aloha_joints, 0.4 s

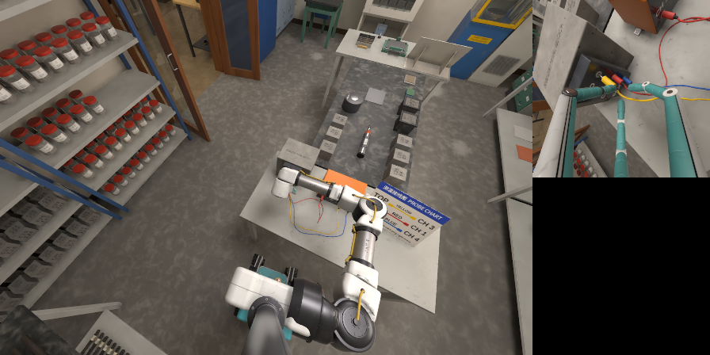R joints 78 14 -94 96 -138 86 93, 586 57 176, 57 -8 -81, -81 11 -58, 28, tips 0 -18 198, 19 11 200, -19 11 200. Torso joints 488. Base. Camera 39 17 1196, 46 16 -87, 33 -94 0
[1.357, 0.251, -1.638, 1.669, -2.415, 1.496, 1.630, 0.16, 0.000, -0.018, 0.198, 0.019, 0.011, 0.200, -0.019, 0.011, 0.200, 0.488, 0.000, 0.000, 0.000]

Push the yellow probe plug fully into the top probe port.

[1.360, 0.254, -1.631, 1.628, -2.409, 1.468, 1.595, 0.19, 0.000, -0.026, 0.201, 0.018, 0.011, 0.199, -0.018, 0.010, 0.200, 0.488, 0.000, 0.000, 0.000]
